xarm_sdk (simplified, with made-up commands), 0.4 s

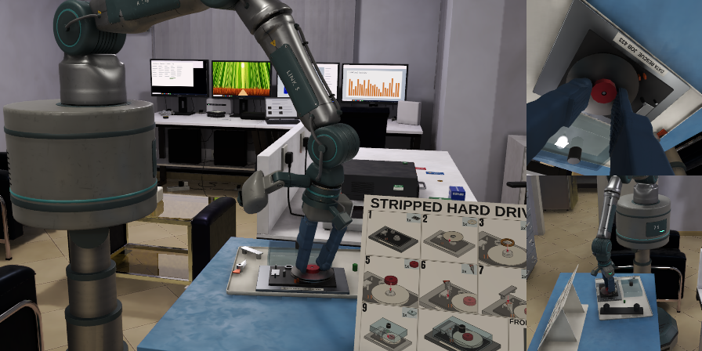R 400 -449 43, -13 18 -98, -99 5 14, 28. Base. Camera -5 -1391 450, 31 92 -22, 95 -32 1
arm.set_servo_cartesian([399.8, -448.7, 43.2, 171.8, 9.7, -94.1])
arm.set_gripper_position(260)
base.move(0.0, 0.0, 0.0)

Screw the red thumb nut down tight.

arm.set_servo_cartesian([399.9, -448.4, 40.7, 171.8, 9.8, -94.7])
arm.set_gripper_position(166)
